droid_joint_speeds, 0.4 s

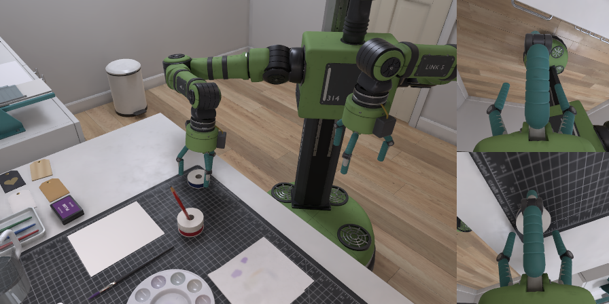R joints -33 83 42 126 81 -95 -30, 365 -416 772, 16 -9 -98, 86 -47 19, 85. L joints 116 3 -91 73 115 -98 71, 455 -49 925, 0 0 -100, 0 -100 0, 102. Torso joints 515. Camera 1087 -265 1407, -79 -8 -60, -9 100 -1

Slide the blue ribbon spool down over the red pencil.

[0.00, 0.01, -0.01, 0.00, 0.00, 0.00, 0.03, 0.28, 0.00, 0.00, 0.00, 0.00, 0.00, 0.00, 0.00, 0.00, 0.000]
